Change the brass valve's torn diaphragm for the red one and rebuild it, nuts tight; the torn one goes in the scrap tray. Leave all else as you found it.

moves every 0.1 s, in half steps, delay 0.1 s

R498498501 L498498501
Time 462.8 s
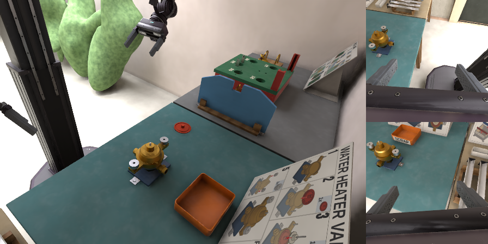C537 R416592331577560481480494402110e308498337 L463572447459556428413500550110e470468537

B504496500
B513487500
R498502496 L498500496 B523477500
B528472500
B525475500
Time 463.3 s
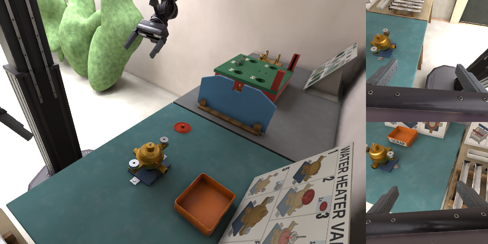C537 R417591323578560480480494402110e309498330 L464572439459556428413500550110e471469529

B516485500
hold
hold
hold
hold
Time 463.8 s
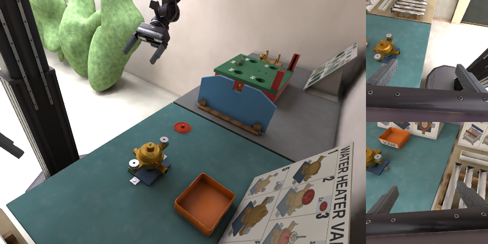C537 R419591314578560481480494402110e310497320 L465572431459556428413500550110e472468519

hold
hold
hold
hold
hold
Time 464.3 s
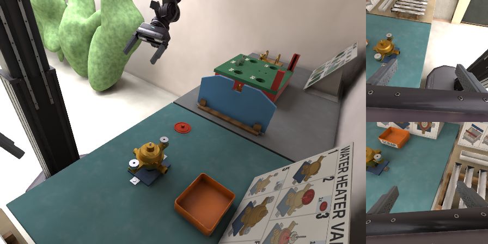C537 R419592313577560481480495402110e311498320 L466572429459556428413499550110e472469520

hold
R499498503 L498500501
R501500497 L500500491503498501500
L500502482506496504500
L496504475512496505500
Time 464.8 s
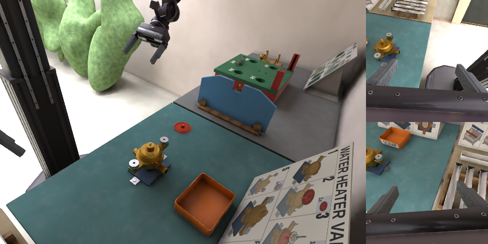C537 R419592314577560481480494402110e311498320 L466573429459557429413498549110e472469520

L493504468515494508500
L492504462519494506500
L492502457523494506500
L493498452526494502500e515544481
L493496452529494499500e522540473
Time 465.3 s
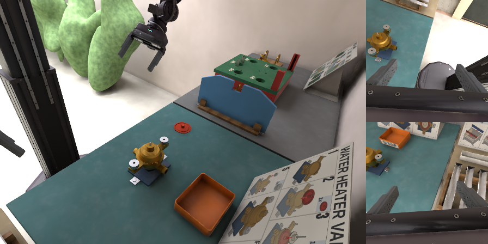C537 R419592314577560481480494402110e311498320 L464574419459566437411484542110e474477518

L501490453530494494500e526540467
L504484460530496489500e529538460
L513478464528496481500e533534454
L524474468527496473500e535530449
L533468472522496469500e535520446
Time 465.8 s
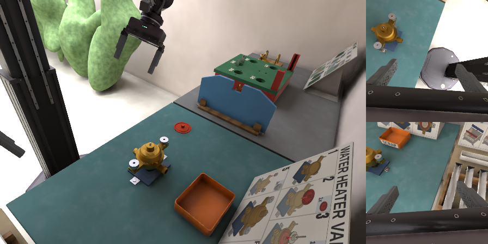C537 R419592314577560481480494402110e311498320 L467570406470585456407484533110e481488509

L539462476519496466500e537508445
L545458477513496464500e534504447
L546456481509496464500e527502452
L541456484506496468500e525496456
L536460486503498471500e521492462
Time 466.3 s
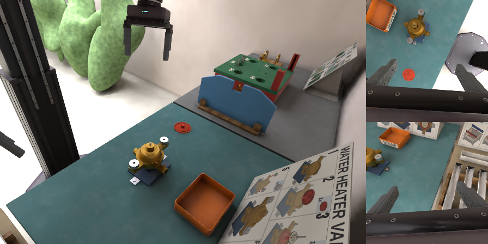C537 R419592313577560481480494402110e311498320 L479559400502595468405511528110e489490496

L526470489501498479500
L513482495501498488500
L504492500
hold
hold
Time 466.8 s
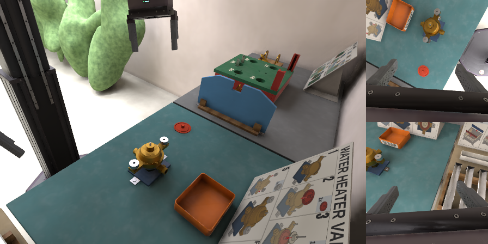C537 R419592313577560481480495402110e311498320 L484554397515594469407523527110e493489489

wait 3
L497498504
hold
hold
L504486491505500502460e515490468
L513476478514500506460e531476437
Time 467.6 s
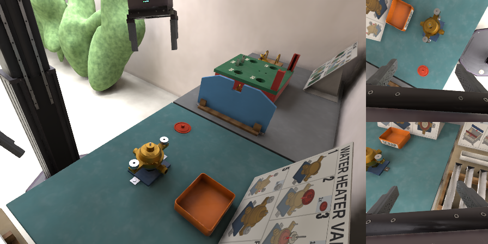C537 R419592314577560481480494402110e311498320 L483553398514594470407523527110e493489490

L526484453521500510460e538458402
L534498435526498511460e536444381
L538506429527498513460e522444367
L534510435524498512460e508448379
L525516456520500508500e498458404
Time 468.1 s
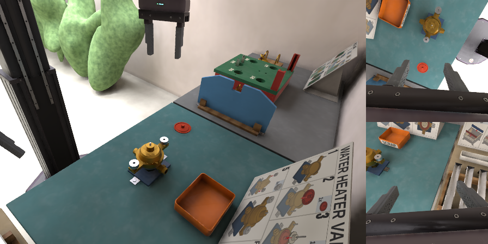C537 R419592313577560481480495402110e311498320 L492552382504600491405506530057e501477463

L515520477514500506500e491474435
L505512493e497490463
Le499496489
L500500504
hold
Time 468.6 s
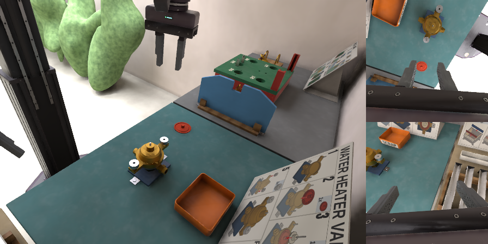C537 R419592314577560481480495402110e310498320 L495555377500600500404500530039e500471448

hold
hold
hold
L499498503
hold
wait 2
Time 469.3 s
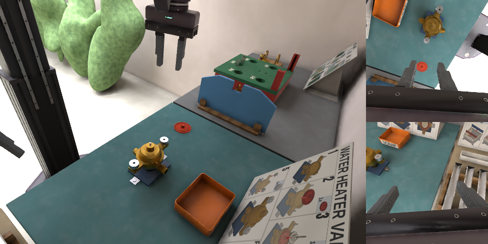C537 R419592313577560481480495402110e311498320 L495555376500600500404500530039e500471448

R499498503e501502497 L501504502e500504496
Re501502493 L499508503e500510496
R499496503 L500512504e501512497
Re502502490 L500514504e500518496
Re502502490 L499518503e500522496
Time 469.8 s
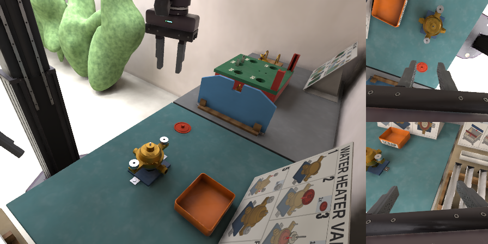C537 R419592313577560481480495402110e311498319 L495558376500600500404500530039e500472448

Re503502487 L497524504e500526496
Re505502484 L499526503e500528496
Re506500481 L500530504e500532496
Re510498479 L500532504e500534496
Re513494478 L500534504e500538496
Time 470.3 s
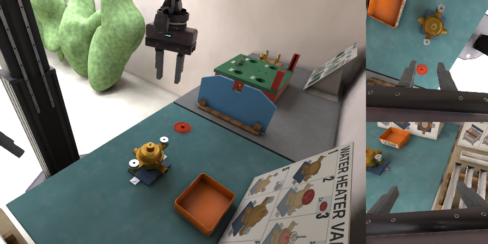C537 R419592313577560481480495402110e312497315 L495565376500600500404500530039e500479448

Re514494479 L499538503e500538496
Re517494480 L499540503e499538494
R499498503e517492480 L499538503e499536494
Re520490481 L499536503e500534496
Re527486477 L499536503e500538496
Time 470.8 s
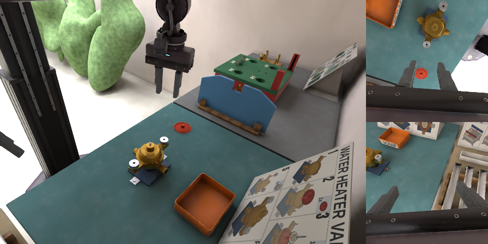C537 R419592313577560481480495402110e316495309 L495576376500600500404500530039e500489448

Re537482476 L500540504e500544496
Re541480479 L500542504e498544496
Re537482485 L500540504e500542496
Re532486493 L499536503e500540496
Re529486496 L499538503e500542496
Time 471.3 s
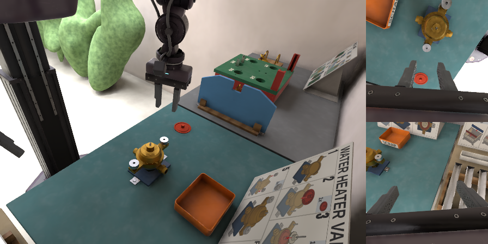C537 R419592313577560481480495402110e326489303 L495588376500600500404500530039e500501448

Re529488499 L499538503e500540496
Re524490503 L499534503e500536496
Re522490507 L499532503e500534496
Re521490510 L497530504e500536496
R499498503e520490512 L499528503e500534496
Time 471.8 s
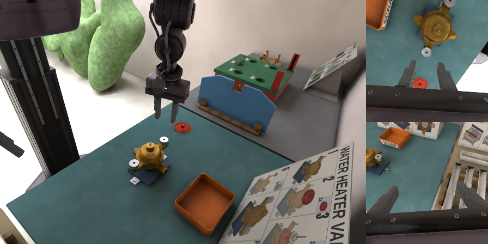C537 R419592313577560481480495402110e334485303 L495598376500600500404500530039e500511448

R499500503e519490515 L499526503e500532496
Re516492514 L499522503e500528496
Re510496511 L499518503e498522496
Re506498508 L499514503e500516496
L499510503e502512495
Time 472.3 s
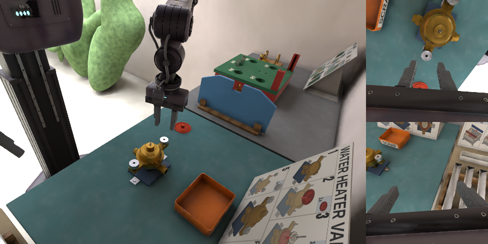C537 R419592313577560481480495402110e338482307 L495604376500600500404500530039e500519448

L499506503
R499500503
hold
hold
L499502503500502500500
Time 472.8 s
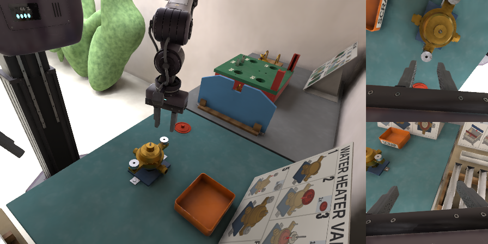C537 R419592313577560481480495402110e339482308 L495605376500600500404500530039e500520448

L500512504500512500500e502494495
L500524504500524500500e501488493
L500528504500532500500e499484489
L502528504500532500500e499484489
L500528504500532500500e499492489
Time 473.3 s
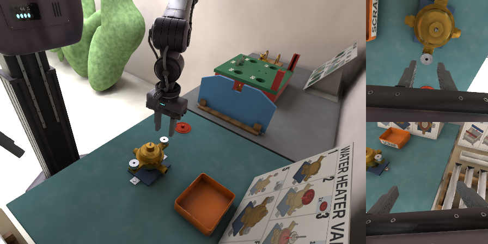C537 R419592313577560481480495402110e339482308 L496610377500600500412500547039e500518447

L499528503500532500500e500506491
L501526502499530498500e497512490
L500526504500528500500e497512490
L499520503498524501500e499504494
L499518503500522500500
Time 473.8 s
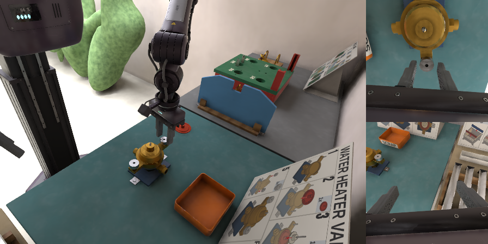C537 R419592313577560481480495402110e339482308 L496618377500600500429500570039e500519444

L499510503500530500500
L499504503500534500500
L499500503499522498500
hold
hold
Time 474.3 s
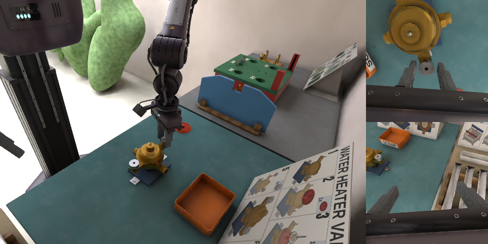C537 R419592313577560481480495402110e339482308 L495620377500600500447500585039e499518443

L499498503498500501461
hold
L501498502500500500500
hold
hold
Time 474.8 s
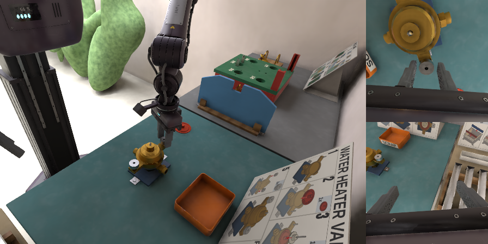C537 R419592313577560481480495402110e339482308 L496620377500600500447500585036e499518443

hold
hold
hold
L498500505500494500500
L498500505500456500500
L497500504500416500500
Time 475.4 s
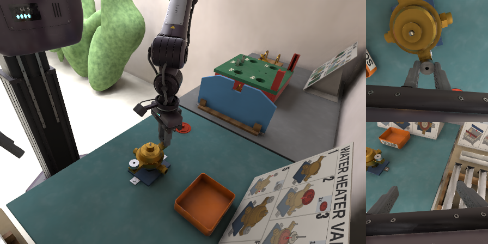C537 R419592313577560481480495402110e339482308 L496620377500600500442500581025e499518443

L497500504500398500500
L497500504500396500500
L499500503500396500500
L499500503500396500500
L500500504500396500500e499510498
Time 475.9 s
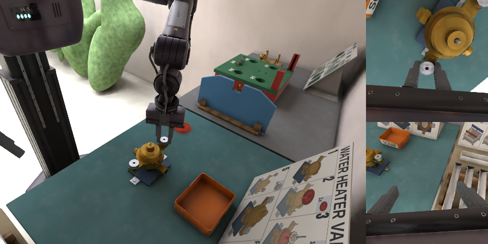C537 R419592313577560481480495402110e339482308 L496620377500600500400500499025e500524445

L500500504498398501500e500500500
L500500504498398501500e500502500
L500500504500396500500e500498496
L500500504500396500500
L502500504500396500500e499498498
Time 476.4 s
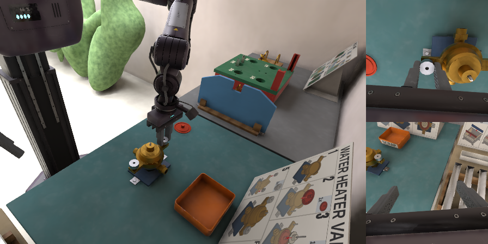C537 R419592313577560481480495402110e339482308 L495620377500600500446500416025e500525446

L502500504500396500500
L502500504500396500500e499498498
L501500506500394500500e500496500
L501500506500396500500e500504500
L501500506500396500500e499502498
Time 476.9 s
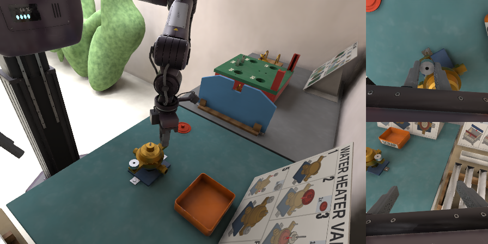C537 R419592313577560481480495402110e339482308 L495620376500600500541500409025e500525445

L501500506500396500500
L501500506500396500500e500496496
L501500506500396500500
L501500506500396500500e500498496
L501500506500398500500e499496494
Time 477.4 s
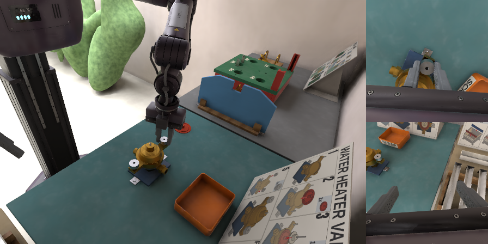C537 R419592313577560481480495402110e339482308 L495620376500600500599500485025e500526446

L499500507500396500500e499504498
L499500507500396500500e500500500
L499500507500396500500
L499500507500404500510e499512498
L499500507500440500500
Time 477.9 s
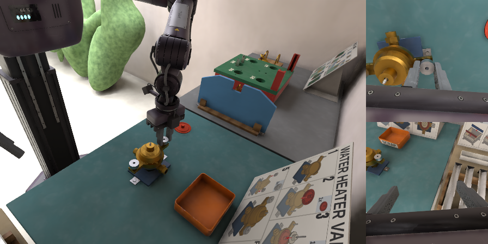C537 R419592313577560481480495402110e339482308 L496620376500600500568500574025e500526446

hold
hold
hold
hold
hold
